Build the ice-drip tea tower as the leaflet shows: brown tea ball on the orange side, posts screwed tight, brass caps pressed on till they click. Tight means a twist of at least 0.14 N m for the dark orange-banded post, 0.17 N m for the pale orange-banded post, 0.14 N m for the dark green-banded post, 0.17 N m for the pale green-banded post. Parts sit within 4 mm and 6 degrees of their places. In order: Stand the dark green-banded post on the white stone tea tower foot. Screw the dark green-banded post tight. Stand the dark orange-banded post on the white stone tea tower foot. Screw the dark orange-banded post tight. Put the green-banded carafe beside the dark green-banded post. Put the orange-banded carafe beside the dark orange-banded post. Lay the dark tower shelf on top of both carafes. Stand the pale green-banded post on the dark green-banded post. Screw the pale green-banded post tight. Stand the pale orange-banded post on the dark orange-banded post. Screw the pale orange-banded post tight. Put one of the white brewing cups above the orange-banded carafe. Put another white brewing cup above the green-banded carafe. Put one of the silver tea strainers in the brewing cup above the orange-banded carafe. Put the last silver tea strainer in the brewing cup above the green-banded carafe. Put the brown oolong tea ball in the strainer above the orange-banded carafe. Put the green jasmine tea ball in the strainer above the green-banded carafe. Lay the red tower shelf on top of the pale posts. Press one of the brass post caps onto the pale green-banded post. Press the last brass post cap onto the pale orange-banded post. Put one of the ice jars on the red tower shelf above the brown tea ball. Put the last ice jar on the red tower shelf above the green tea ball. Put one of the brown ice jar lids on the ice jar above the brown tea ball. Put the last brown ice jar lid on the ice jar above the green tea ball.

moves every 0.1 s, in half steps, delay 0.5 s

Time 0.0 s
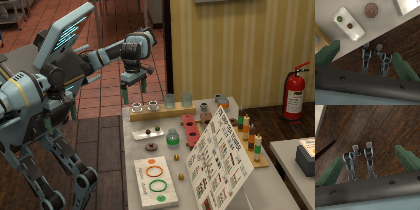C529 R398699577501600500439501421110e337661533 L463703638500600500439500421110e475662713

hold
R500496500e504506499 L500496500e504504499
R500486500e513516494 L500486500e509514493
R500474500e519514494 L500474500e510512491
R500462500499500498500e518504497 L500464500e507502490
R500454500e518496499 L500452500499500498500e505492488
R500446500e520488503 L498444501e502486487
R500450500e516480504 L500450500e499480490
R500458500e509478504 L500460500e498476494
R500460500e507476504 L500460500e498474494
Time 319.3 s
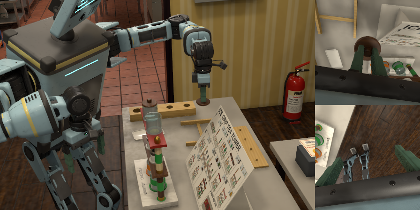C529 R434688502500600500432500427110e361643480 L532693609500600500496500400016e518639684

L433450409500504500500
L435452408
L436454410498504501500
L440460417
L444470426500504500500e463472421
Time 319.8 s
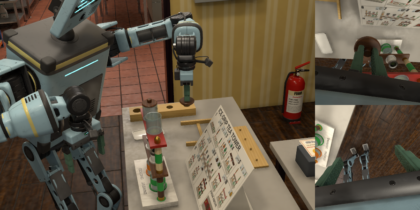C529 R434688502500600500432500427110e361643480 L513678585500600500492500400016e518630659

L460486445e469480442
L473496464e483496467
L487500483
hold
hold
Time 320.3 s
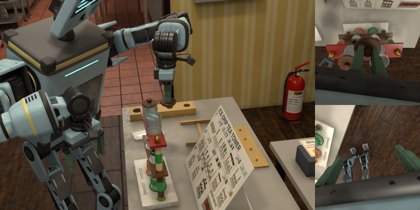C529 R434688502500600500432500427110e361643480 L495666561500600500489500401016e511622634

L500500500
L498502501
L484514500498502501500
L469528502
L473534501
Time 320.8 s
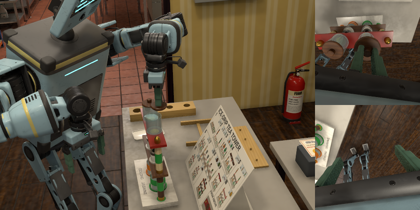C529 R434688502500600500432500427110e361643480 L490665554500600500488500401016e508622629

L487534499
L496532501
L501524502
L500512500
hold
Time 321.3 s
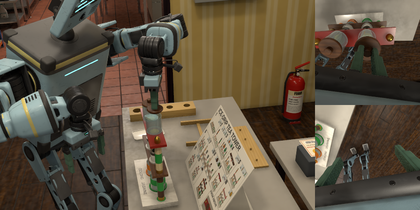C529 R434688502500600500432500427110e361643480 L485670554500600499487499401016e509624628

hold
hold
L500502500500500500512
hold
hold
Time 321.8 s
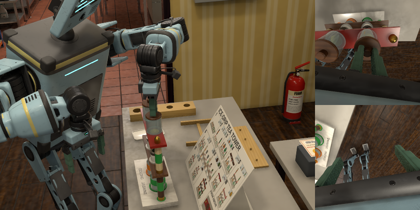C529 R434688502500600500432500427110e361643480 L485675554500600499487499401016e509626628

hold
hold
hold
L502478499
L503456503
L508436523
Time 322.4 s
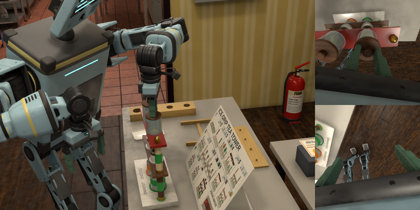C529 R434688502500600500432500427110e361643480 L485676554500600499487499401028e509626628

L519430547502504499540
L533440574500508500540
L544460598500508500540e527484596
L549476609500508500536
L549486609502510499500
L545498602502510499500
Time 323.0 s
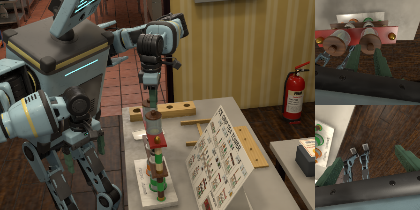C529 R434688502500600500432500427110e361643480 L487665557500600499487499401028e509623630

L540506591502508499500
L529512567502506501500
L518516541
L509512518500502500500
hold
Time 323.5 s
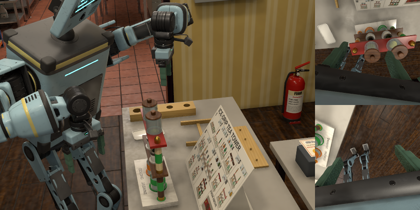C529 R434688502500600500432500427110e361643480 L500656587501600499478499403080e516621661

hold
hold
hold
hold
hold
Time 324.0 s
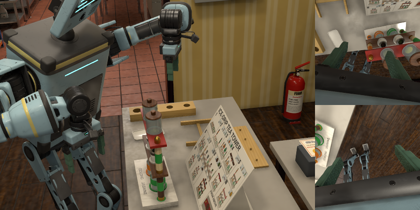C529 R434688502500600500432500427110e361643480 L505659598500600499474499403080e517625672

hold
hold
hold
hold
hold
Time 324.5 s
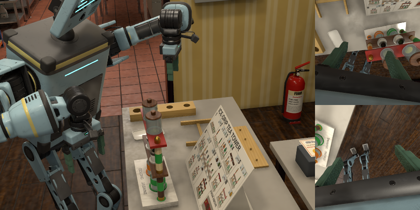C529 R434688502500600500432500427110e361643480 L505659597500600499474499403080e517625672

hold
hold
hold
hold
hold
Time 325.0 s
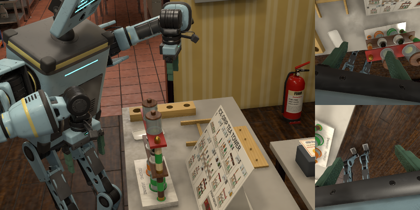C529 R434688502500600500432500427110e361643480 L505659597500600499474499403080e517625672

done
